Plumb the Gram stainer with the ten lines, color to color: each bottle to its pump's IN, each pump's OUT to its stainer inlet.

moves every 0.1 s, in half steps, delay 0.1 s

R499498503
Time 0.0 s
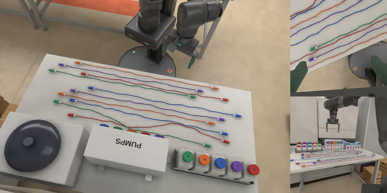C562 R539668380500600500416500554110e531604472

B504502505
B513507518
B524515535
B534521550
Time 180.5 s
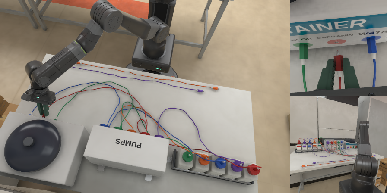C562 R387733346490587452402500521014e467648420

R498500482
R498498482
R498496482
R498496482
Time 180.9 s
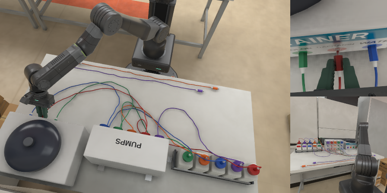C562 R386734342489587453402500522014e466650417

R497498476
R494498473
hold
R496498484
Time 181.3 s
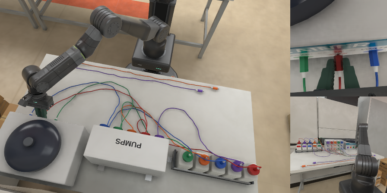C562 R385733340490588454402500522014e465653415

hold
hold
R498498492497500503500
R500498500498500500510
R502498502500502500500
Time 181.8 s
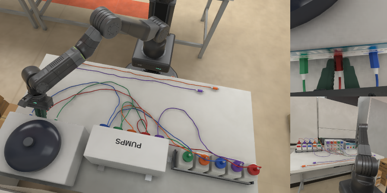C562 R385733340490588454402500521014e465652416

hold
hold
hold
hold
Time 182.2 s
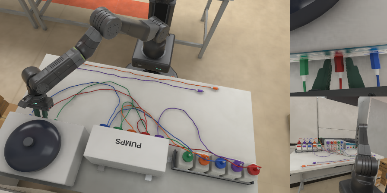C562 R386733339490588454402500522024e466652415

hold
hold
R501496504
hold
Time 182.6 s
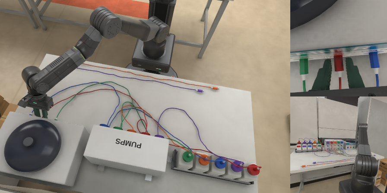C562 R385733340490588454402500522024e466652416

R503498503
hold
hold
R503488505
R505478513500498500500
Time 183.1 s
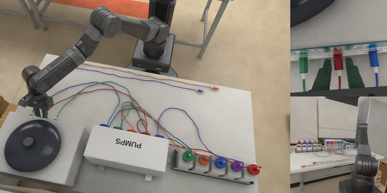C562 R385733340490588454402500522024e466651416

R509462531500494500500
R516452545500490500500
R537448555498484500500
R560454558498478500500
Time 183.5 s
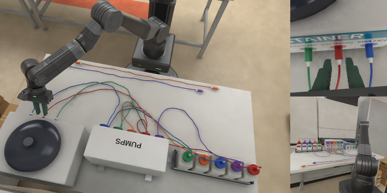C562 R388725348492588453401500516024e470643423

R587466550500474500500
R611480536500472500500
R627492527500472500500
R632496523500472500500
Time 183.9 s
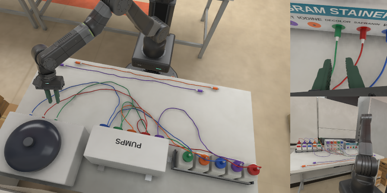C562 R408719357501587452400500497024e482629433

R636496523502470500500
R636496522502470500500
R636496522500470498500
R634496523500470498500
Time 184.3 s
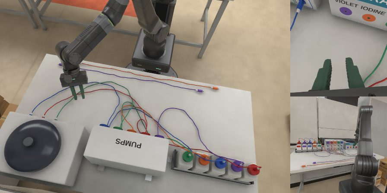C562 R438719362511588453403499475024e497620440

R634494523500470500500
R636496522500470500500
R636496522500470498500
R634496523500470498500
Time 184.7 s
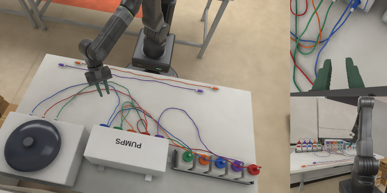C562 R467718367521587456411499454024e511614449

R634496523500472498500
R635496525500472498500
R635496525500470500500
R634496523500470500500
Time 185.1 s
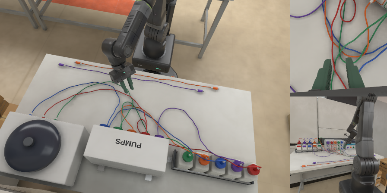C562 R496717372531587462423499436024e522611459

R634496523502470498500
R632496523502470498500
R632496523500470498500
R632496523500470498500
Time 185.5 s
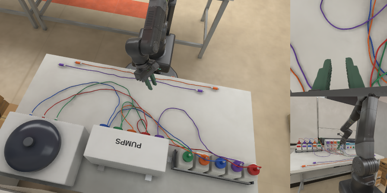C562 R522717377538587469437500422024e527610465

R630504522500472498500
R630512522500472498500
R628524522500470498500
R622536522500470498500
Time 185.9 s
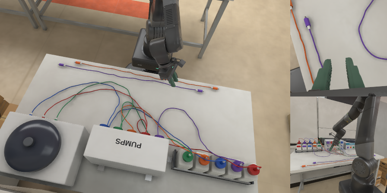C562 R550718382544587477455499411024e529609469

R611542518500474498500
R596540515500478498500
R568530511502482498500
R543520507502488498500
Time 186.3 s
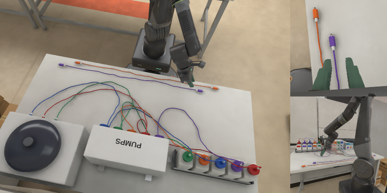C562 R576727387548587487475499403024e535611459

R519510504
R506502501
hold
hold
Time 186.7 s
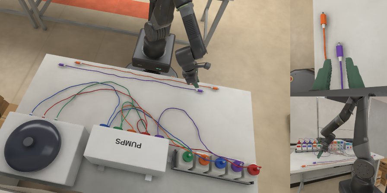C562 R580729388549586489479500402024e536611457

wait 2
R498500498
hold
R498500498
hold
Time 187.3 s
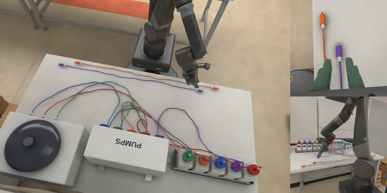C562 R580729387549586489479500402024e536611457

hold
R504508499
R512520497
R522536497500500502500
R526544496
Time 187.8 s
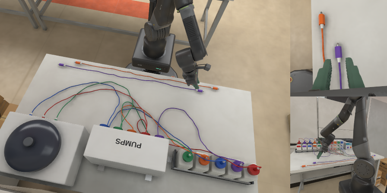C562 R581732387549586489479500402024e538612455

R523542495498498500500
R520534496
R512522497500500500500
R506512499
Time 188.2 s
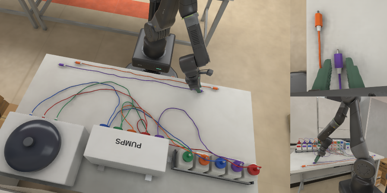C562 R587741386549587489480499402024e544615445

hold
hold
R498498502500500500476
hold
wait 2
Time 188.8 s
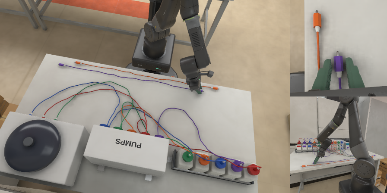C562 R587742386548587489479500402024e545615445

hold
hold
hold
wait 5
R500488500
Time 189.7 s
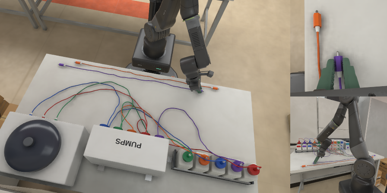C562 R587742386548587489479500402014e545615445

R498472500
R490452494500506500500
R482436484500514500500
R464422467500526500500
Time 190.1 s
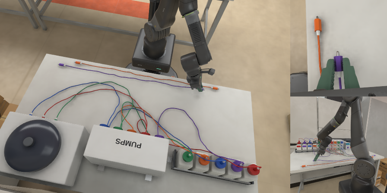C562 R586733384548587487474500403014e540612452

R448416450500538500500
R432416435500548500500
R422422425500556500500
R416438419498558500500
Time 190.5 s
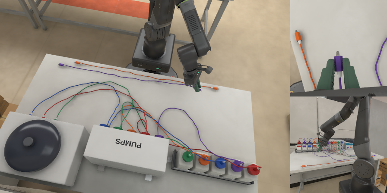C562 R572715370541587472443500418014e534610462

R411458416498558502500
R404482411500558502500
R399498408500560500500
R397508406498560500500
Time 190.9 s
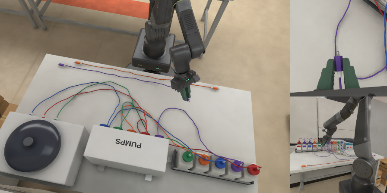C562 R554709354527587459416500445014e533610459

R397510406498558502500
R399514408498558502500
R404518413500558500500
R421530424500554500500
